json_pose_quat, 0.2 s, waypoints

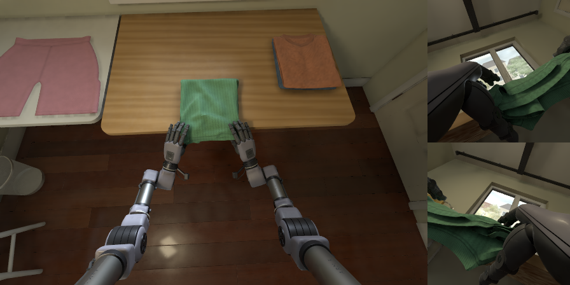R 554 -98 -16, 89 40 -22, 21 5 98, 96, tips 15 -12 123, 26 106 124, 5 106 125, -16 106 122, -39 101 104. L 556 108 -14, 90 -39 -21, -21 5 -98, 96, tips 15 12 123, 26 -105 124, 5 -106 126, -16 -106 122, -40 -102 103. Base. Camera 216 -2 749, 36 -1 -93, -4 -100 0
{"right": {"position": [0.554, -0.098, -0.016], "rotation": [0.331, 0.438, 0.645, 0.532], "gripper": 0.096, "thumb": [0.015, -0.012, 0.123], "index": [0.026, 0.106, 0.124], "middle": [0.005, 0.106, 0.125], "ring": [-0.016, 0.106, 0.122], "little": [-0.039, 0.101, 0.104]}, "left": {"position": [0.556, 0.108, -0.014], "rotation": [0.334, -0.441, 0.642, -0.531], "gripper": 0.096, "thumb": [0.015, 0.012, 0.123], "index": [0.026, -0.105, 0.124], "middle": [0.005, -0.106, 0.126], "ring": [-0.016, -0.106, 0.122], "little": [-0.040, -0.102, 0.103]}, "base": [0.000, 0.000, 0.000]}

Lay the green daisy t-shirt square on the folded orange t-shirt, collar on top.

{"right": {"position": [0.560, -0.098, -0.016], "index": [0.026, 0.106, 0.125], "little": [-0.040, 0.102, 0.104]}, "left": {"position": [0.561, 0.108, -0.014], "index": [0.026, -0.105, 0.125], "little": [-0.040, -0.102, 0.104]}}
